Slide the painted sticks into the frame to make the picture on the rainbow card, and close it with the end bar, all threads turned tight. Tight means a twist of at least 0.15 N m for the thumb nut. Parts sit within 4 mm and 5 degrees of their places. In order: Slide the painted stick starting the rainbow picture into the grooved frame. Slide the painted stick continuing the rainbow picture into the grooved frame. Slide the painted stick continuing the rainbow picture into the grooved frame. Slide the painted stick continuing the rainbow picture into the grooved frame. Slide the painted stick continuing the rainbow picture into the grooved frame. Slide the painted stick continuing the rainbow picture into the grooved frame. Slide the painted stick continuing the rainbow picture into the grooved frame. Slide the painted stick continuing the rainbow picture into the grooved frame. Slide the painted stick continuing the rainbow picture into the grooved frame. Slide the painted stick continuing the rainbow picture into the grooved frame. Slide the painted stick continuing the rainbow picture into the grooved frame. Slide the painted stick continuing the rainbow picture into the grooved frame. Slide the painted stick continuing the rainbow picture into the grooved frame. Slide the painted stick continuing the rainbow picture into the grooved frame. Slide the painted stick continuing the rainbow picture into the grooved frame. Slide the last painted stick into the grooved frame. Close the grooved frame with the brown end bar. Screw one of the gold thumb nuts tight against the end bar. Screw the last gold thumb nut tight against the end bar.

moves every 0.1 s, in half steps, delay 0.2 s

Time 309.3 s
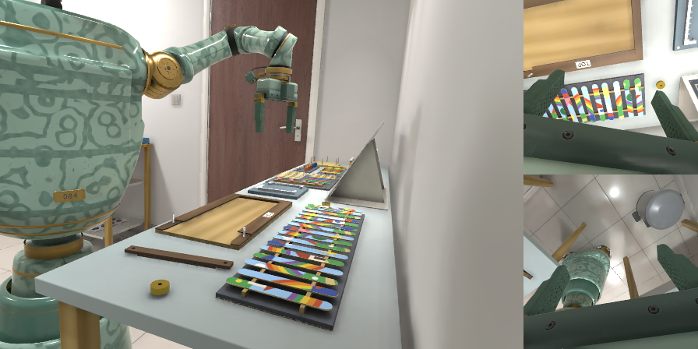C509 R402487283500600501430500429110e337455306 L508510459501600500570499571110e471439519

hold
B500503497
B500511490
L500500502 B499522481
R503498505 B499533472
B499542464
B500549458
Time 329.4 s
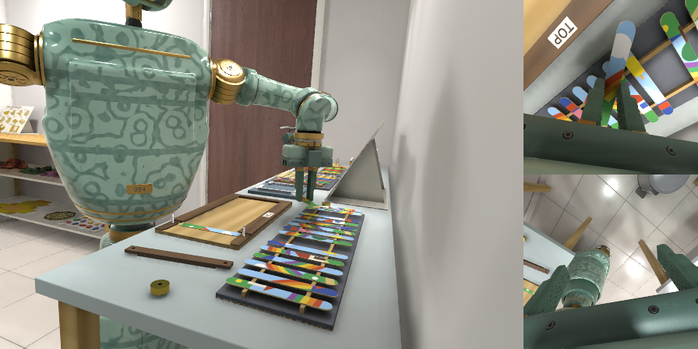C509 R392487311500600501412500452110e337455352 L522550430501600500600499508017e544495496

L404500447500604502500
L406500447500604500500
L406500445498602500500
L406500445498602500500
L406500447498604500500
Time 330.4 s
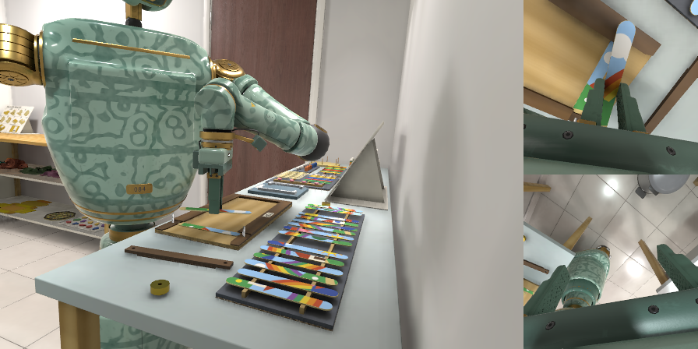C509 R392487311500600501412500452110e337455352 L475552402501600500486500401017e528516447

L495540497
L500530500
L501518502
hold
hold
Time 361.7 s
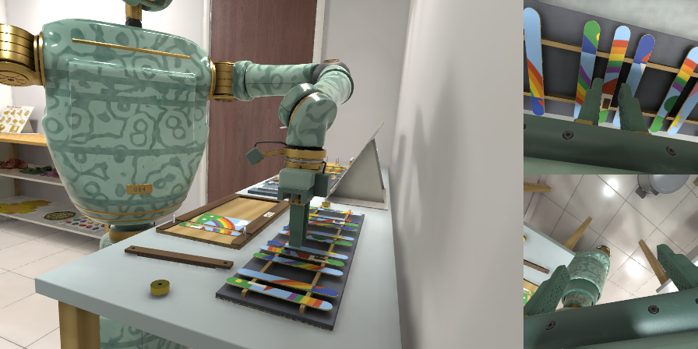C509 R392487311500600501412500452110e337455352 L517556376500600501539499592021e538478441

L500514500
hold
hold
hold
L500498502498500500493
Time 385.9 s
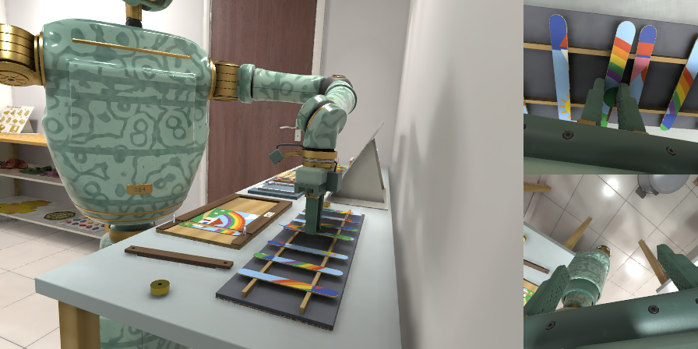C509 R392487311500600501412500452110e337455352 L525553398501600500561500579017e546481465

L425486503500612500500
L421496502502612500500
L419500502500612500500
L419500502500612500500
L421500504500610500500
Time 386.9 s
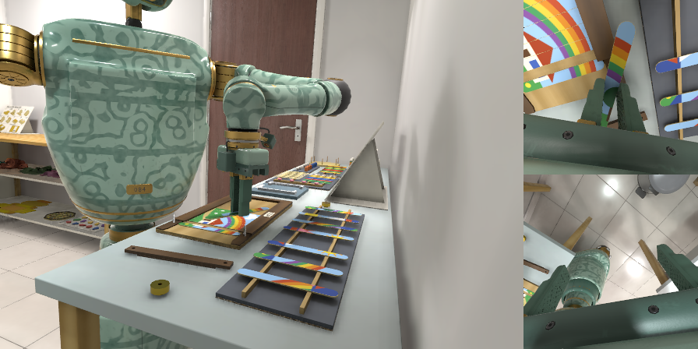C509 R392487311500600501412500452110e337455352 L486550399501600499545499411017e539487446

L428520502500612500500
L440534502500590502500
L463546502498550501500
L483546502498518500500
L494538501
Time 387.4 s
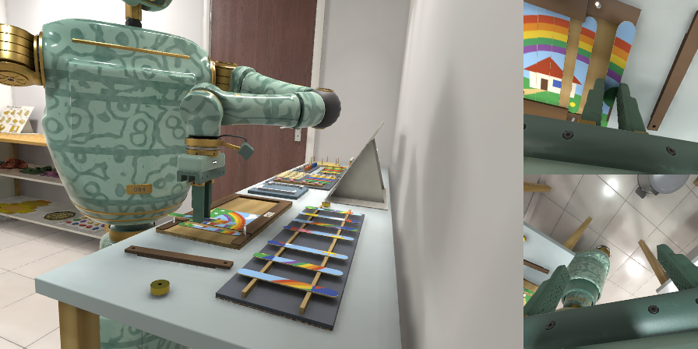C509 R392487311500600501412500452110e337455352 L469557399500600499465499407017e531496436

L498524500
L500510500
hold
hold
hold
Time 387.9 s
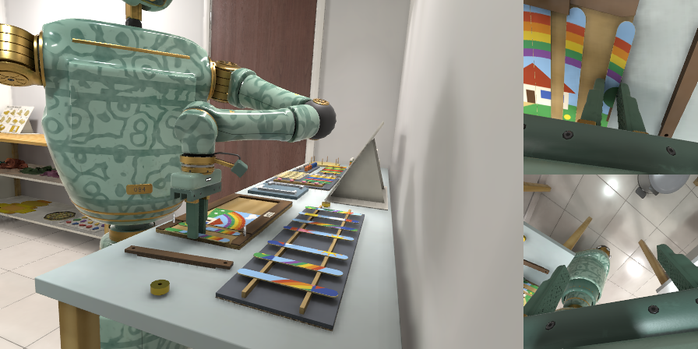C509 R392487311500600501412500452110e337455352 L468562399501600499463499407017e530501437

L500500502500500500510
L500500502500500500505
hold
hold
L503498505
L505498514
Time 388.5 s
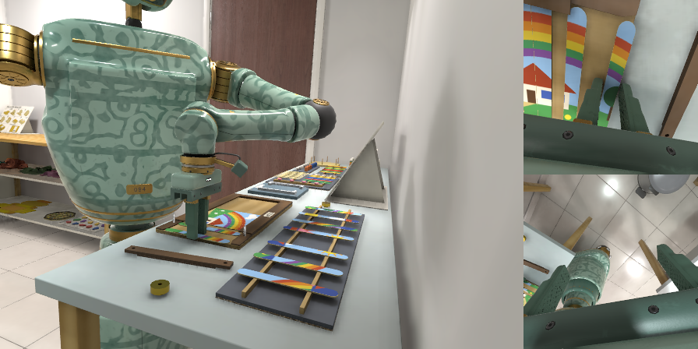C509 R392487311500600501412500452110e337455352 L468563399501600499463499407022e530501437

L509500525
L512500536
L515500541
L514500538
L512500529
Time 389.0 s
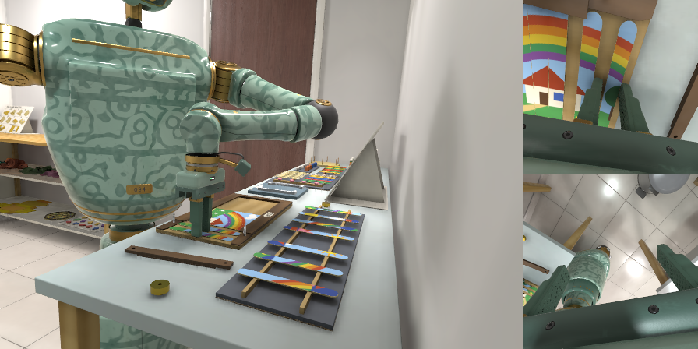C509 R392487311500600501412500452110e337455352 L471562404501600499463499407022e534500442

L508498518
L506484512
L504462507
L523448514
L557452530502498500500
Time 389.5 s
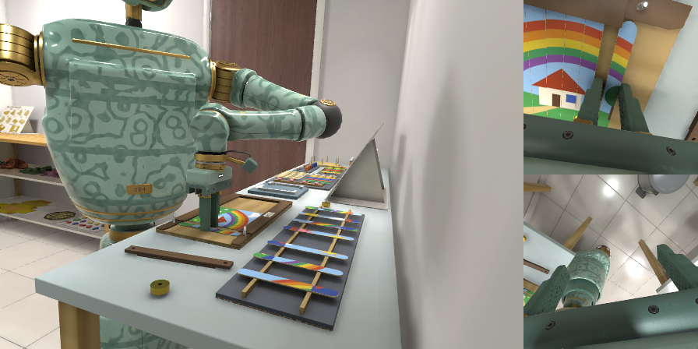C509 R392487311500600501412500452110e337455352 L473560410501600499463499407022e536498445

L584468544
L601484552
L608494556
L610498557
L610498557
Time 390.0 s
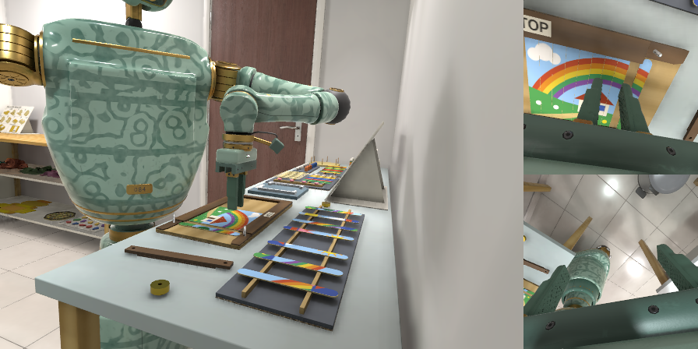C509 R392487311500600501412500452110e337455352 L489552418500600499464499407022e545490464

L610498557
L610498557500498500500
L610498555
L608498554
L607498554
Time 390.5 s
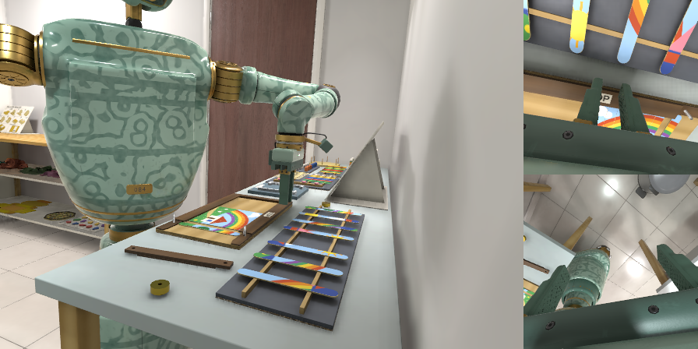C509 R392487311500600501412500452110e337455352 L518551433500600499464499407022e545483499

L594498547
L575498538
L559498530
L548500524
L533500516
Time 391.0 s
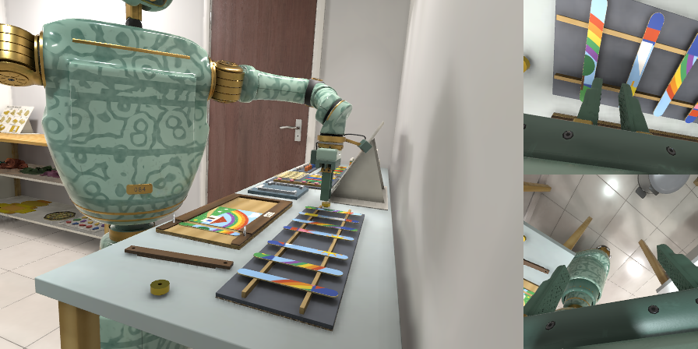C509 R392487311500600501412500452110e337455352 L544551446499600499465499406022e539477516

L515500508
hold
hold
hold
L493514504
L488528509
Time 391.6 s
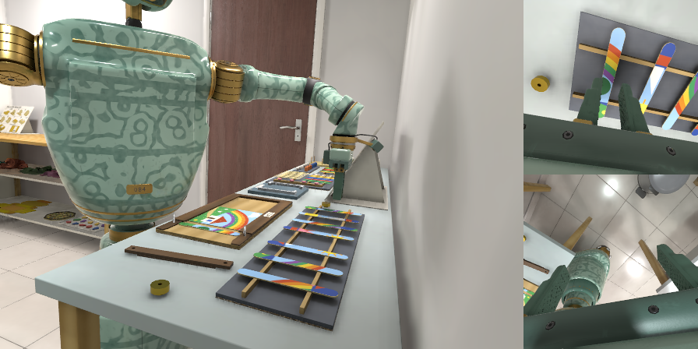C509 R392487311500600501412500452110e337455352 L551551450500600500465500407022e538476518

L488532509502498499500
L492530506
L496528501
L500524502
L500514502
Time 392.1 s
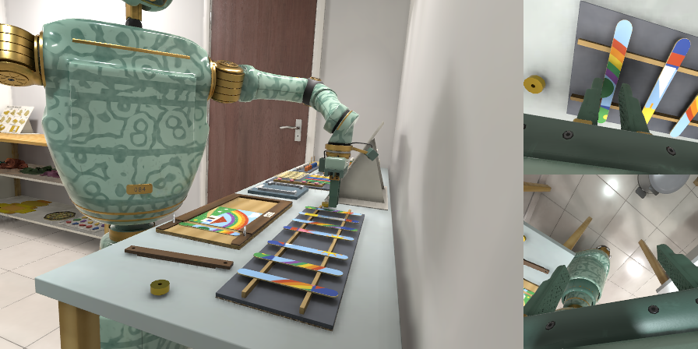C509 R392487311500600501412500452110e337455352 L549557451501600501465501406022e539476518

L500504502
hold
L500498500
L500498500500500500492
hold
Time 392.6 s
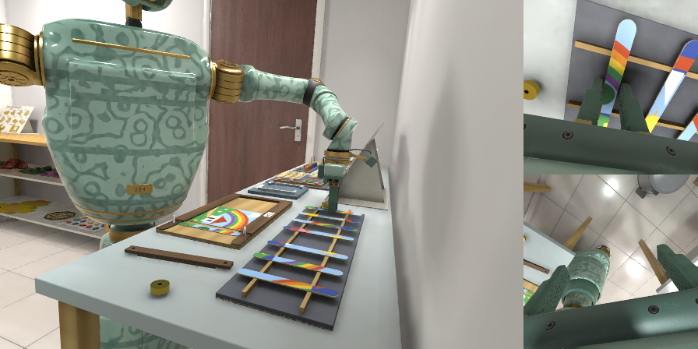C509 R392487311500600501412500452110e337455352 L549560451501600501465501406022e539477517

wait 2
L498496500498500500495
L496472499
L487448493
L457444473
L423458451502502500500
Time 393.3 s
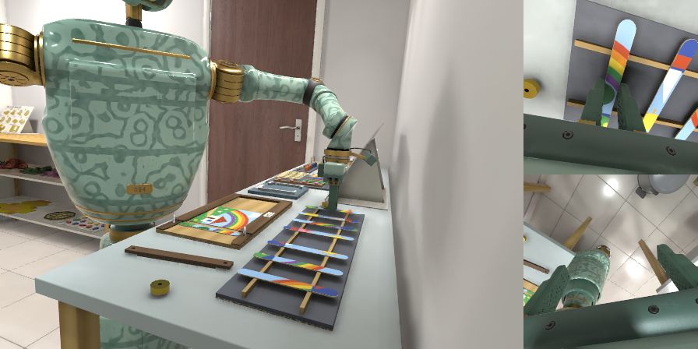C509 R392487311500600501412500452110e337455352 L549557451501600500465500406017e538476518

L400478437
L391492431
L387500430e533534403
L387500428e529532386
L388498426498502500500e521530374
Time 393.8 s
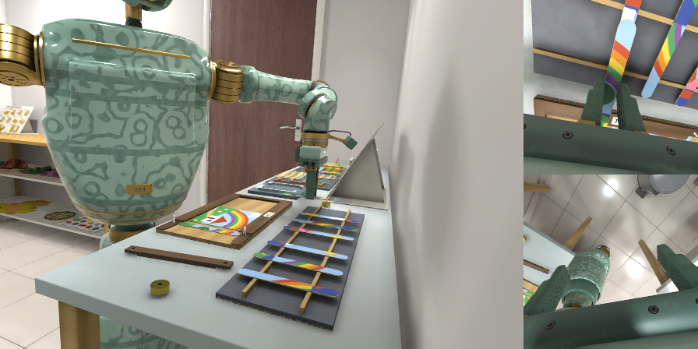C509 R392487311500600501412500452110e337455352 L529549438501600501465501406017e543480508

L387500428
L387500428
L387502428500500502500
L387500428
L389502431
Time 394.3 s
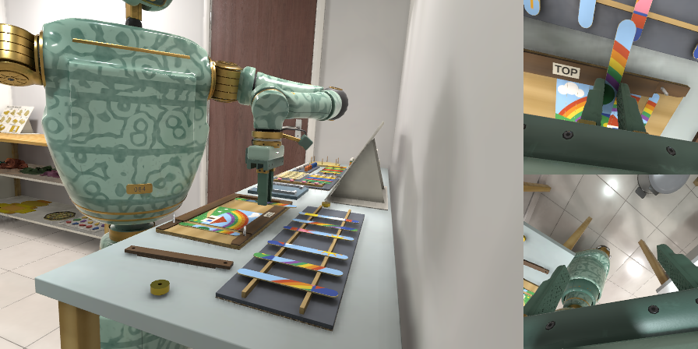C509 R392487311500600501412500452110e337455352 L499550419501600500464500407017e547489473

L396514435498500501500
L411530442
L443542462
L473546483
L493542496
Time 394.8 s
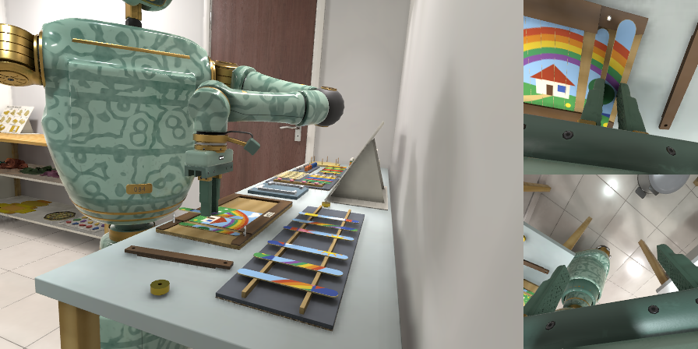C509 R392487311500600501412500452110e337455352 L472553401501600500464500407017e533493438

L498532500
L500518500
hold
hold
hold
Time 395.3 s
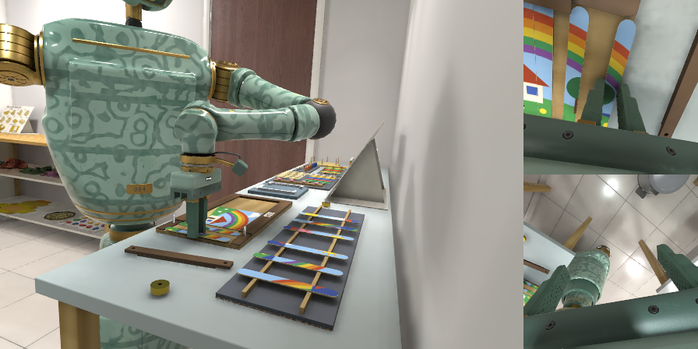C509 R392487311500600501412500452110e337455352 L468562399500600499464499407017e530501437

hold
L500500502500500500510
L500500502500500500505
hold
L500498500
hold
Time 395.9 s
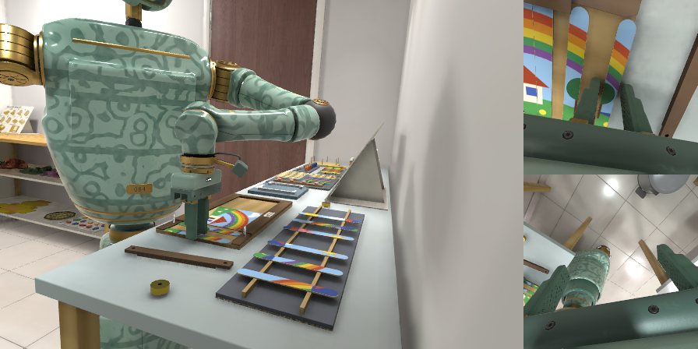C509 R392487311500600501412500452110e337455352 L468563399500600499464499407022e530501437

L502498509
L506500518
L513500532
L515500541
L515498541
L513498534
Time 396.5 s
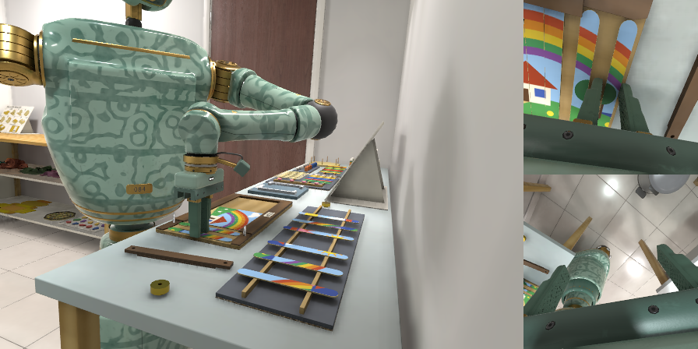C509 R392487311500600501412500452110e337455352 L470562402500600499464499407022e532500439

L509500525
L505496514
L505474503
L512452493
L534448469500502500500
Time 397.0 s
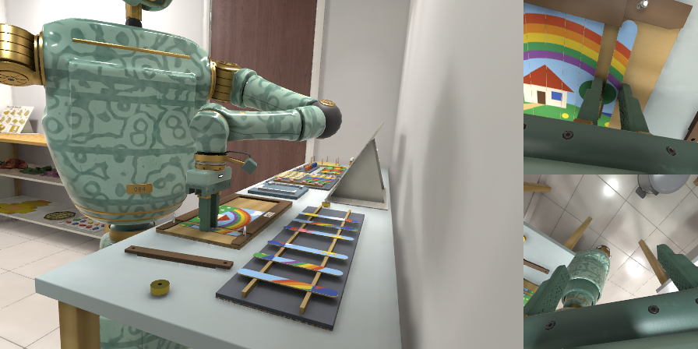C509 R392487311500600501412500452110e337455352 L473562410500600499464499407022e536500445

L556458443
L575476425
L588490416
L590496412500502500500
L590496412e493508488
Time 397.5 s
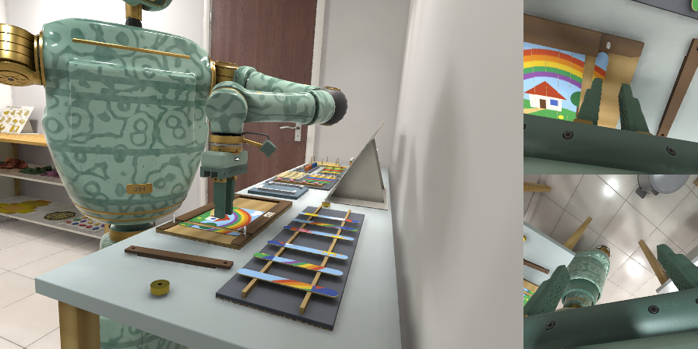C509 R392487311500600501412500452110e337455352 L484552399500600499463499407022e539492447

L588498414
L583500419500502498500
L570498430
L556498445
L545498457
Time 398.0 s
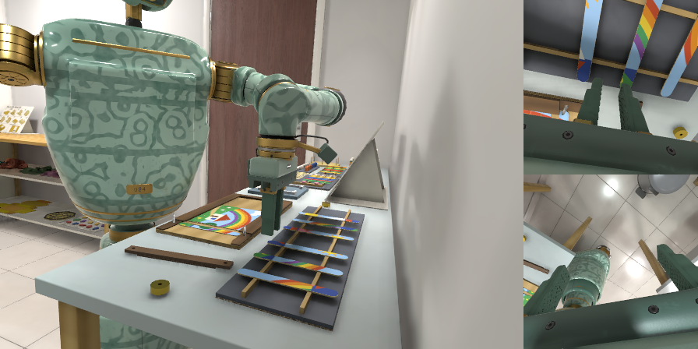C509 R392487311500600501412500452110e337455352 L507551377499600501462500408022e537492443

L534500467
L519500480
hold
L500498500
hold
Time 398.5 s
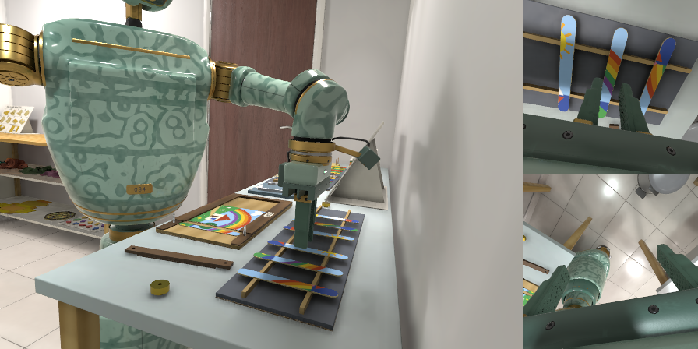C509 R392487311500600501412500452110e337455352 L518551367500600501461501408022e533493437

L500502502
L493514504
L486526509
L486532509
L490532506
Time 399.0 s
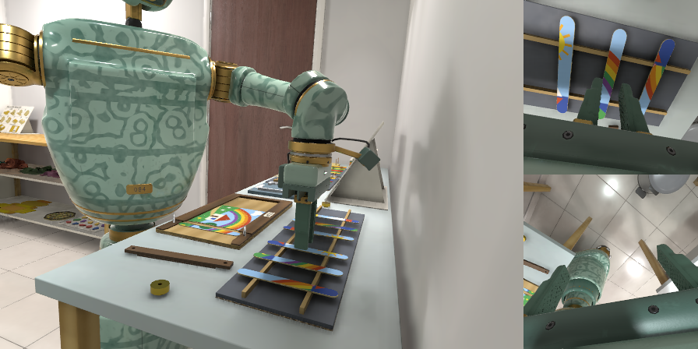C509 R392487311500600501412500452110e337455352 L517553367500600500461500408022e533494438

L496528501
L500524502
L500514502
hold
hold
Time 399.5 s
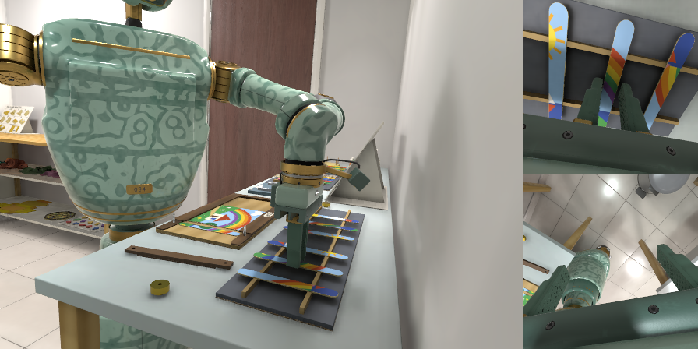C509 R392487311500600501412500452110e337455352 L515560368500600500461501408022e532498438

hold
L500498500500500500492
hold
hold
hold
L497484503498500500495
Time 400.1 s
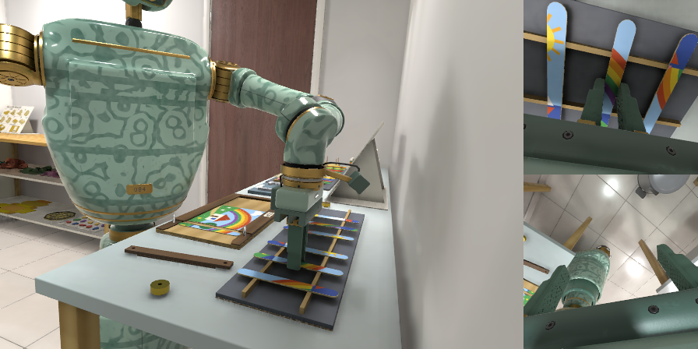C509 R392487311500600501412500452110e337455352 L515561368500600500461500408017e532498438

L493456504
L471442520
L437450543
L407470564502498500500
L392488575
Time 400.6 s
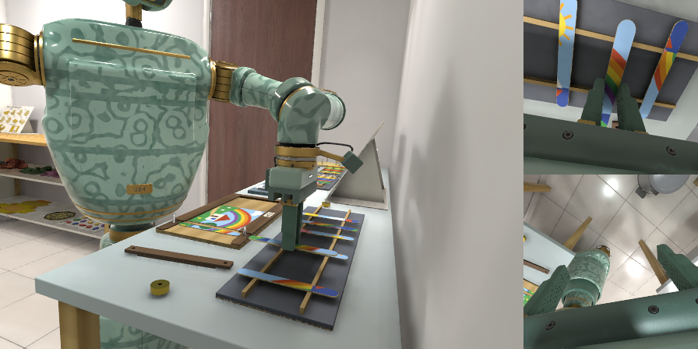C509 R392487311500600501412500452110e337455352 L509551372501600499461499408017e535493440

L385498580
L382502581501498502500
L387510578
L395522572
L419536555
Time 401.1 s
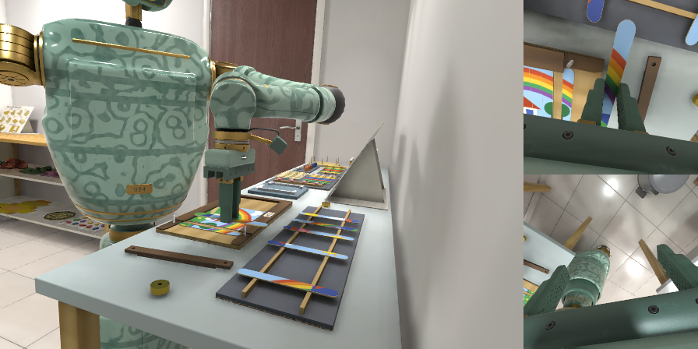C509 R392487311500600501412500452110e337455352 L483550389501600498463499407017e535491440

L453546532
L480548514
L493540504
L498524501
L500510502
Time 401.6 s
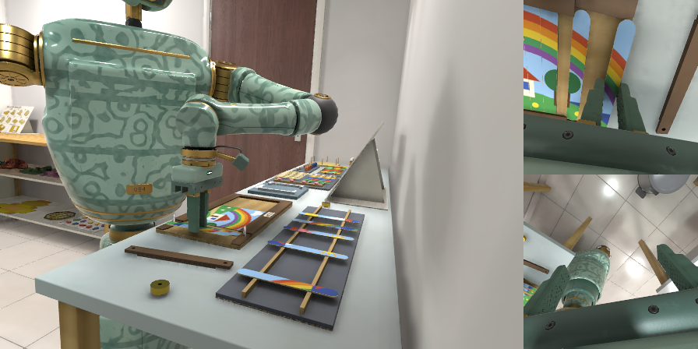C509 R392487311500600501412500452110e337455352 L469560399500600499463500407017e531497436

L500502500
hold
hold
L500500502500498500510
L500500502500498500505
hold
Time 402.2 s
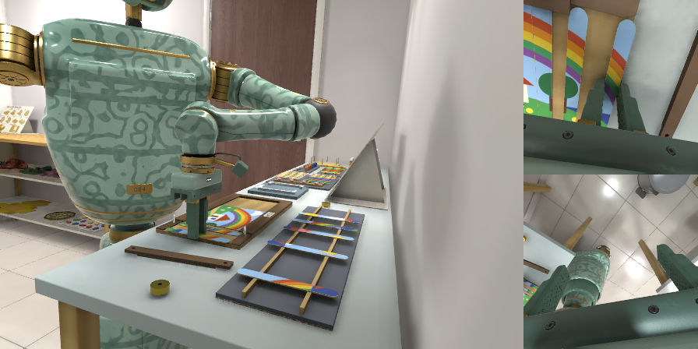C509 R392487311500600501412500452110e337455352 L468562399500600499463499407017e530500436

hold
L501498504
L505498514
L509498525
L514500536
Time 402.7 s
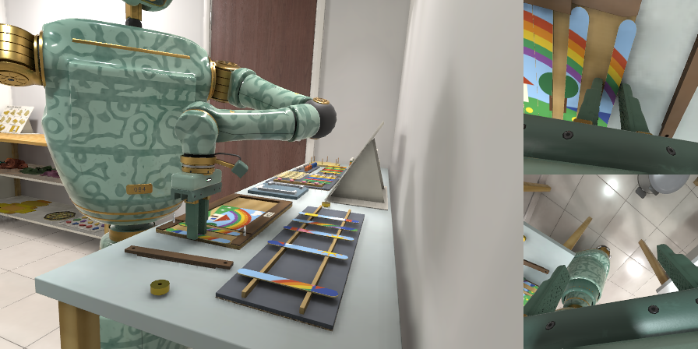C509 R392487311500600501412500452110e337455352 L469562399500600499464499407022e531500437

L515500541
L514500538
L512498529
L508498518
L506486510500486500500
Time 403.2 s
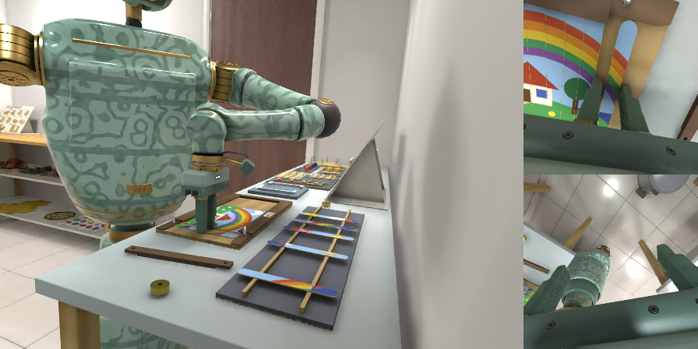C509 R392487311500600501412500452110e337455352 L472563408500600499464499407022e535500444

L507462506500462500500
L521448507500434500500
L543452510500410500500
L563470513502398500500
L573484515501394502500
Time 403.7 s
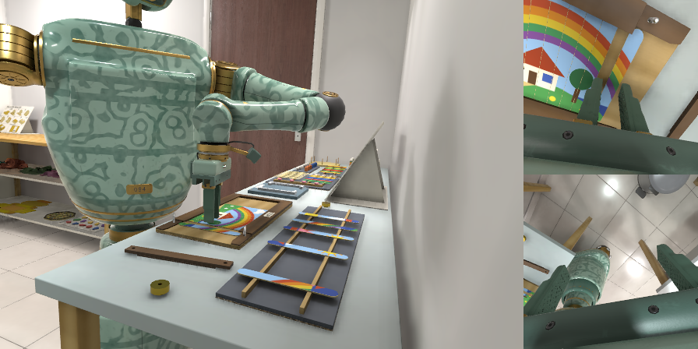C509 R392487311500600501412500452110e337455352 L475556410500600499489499401022e538494446

L574494515501394502500
L574498515500396500500
L575498513502396500500
L575498513502394500500
L574498515502394500500
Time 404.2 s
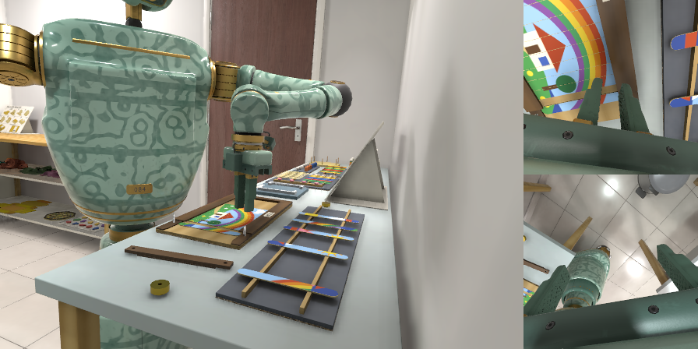C509 R392487311500600501412500452110e337455352 L495552414500600499580499440022e546485467

L574498515500396500500
L574498515500396500500
L574498515502394500500
L573498515502398500500
L569498512502404499500
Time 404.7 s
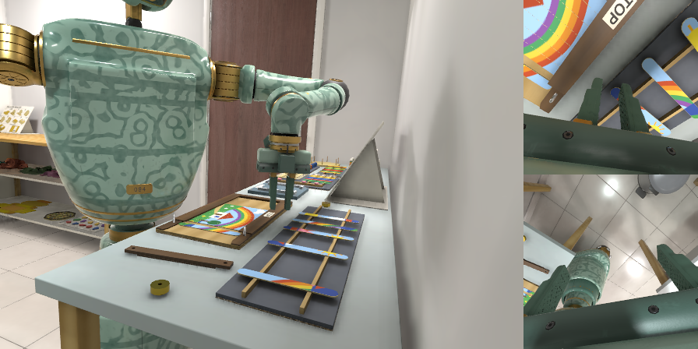C509 R392487311500600501412500452110e337455352 L515551418499600499595501531022e548481483

L561498510500412498500
L553498510500424500500
L539498509500446500500
L519498505500474500500
hold
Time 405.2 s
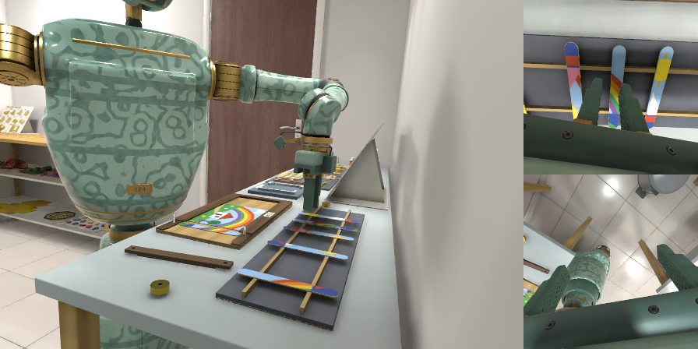C509 R392487311500600501412500452110e337455352 L530551421500600500549500587022e547480490

hold
hold
L511512496500500498500
L520524492
L520532492
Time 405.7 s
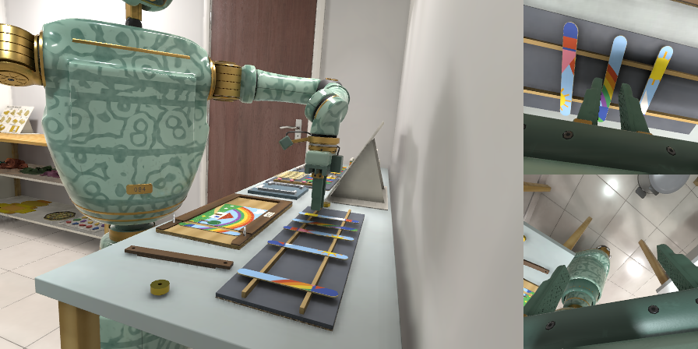C509 R392487311500600501412500452110e337455352 L534552421500600500538500592022e547480491

L514532495
L507528497
L502524500
L500514500
hold
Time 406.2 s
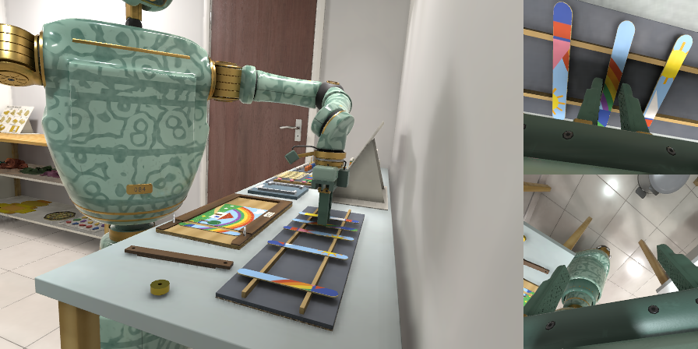C509 R392487311500600501412500452110e337455352 L537560420500600500538500592022e547483488

L500500502500500498500
L500498502
hold
L500498500500500500492
hold
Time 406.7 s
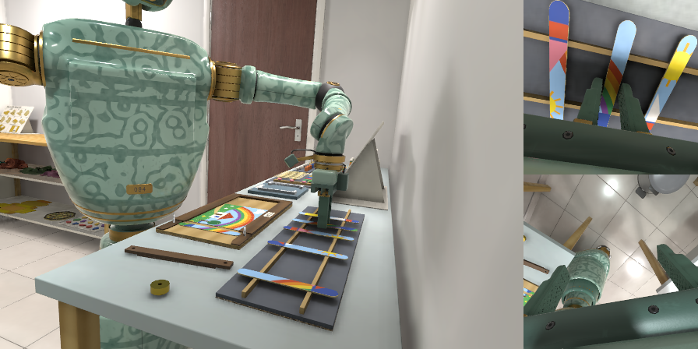C509 R392487311500600501412500452110e337455352 L537560420501600500538499592022e547483488

hold
hold
L498494501500504500500
L494470499500524500495
L486446497500550500500
L460444488500580500500
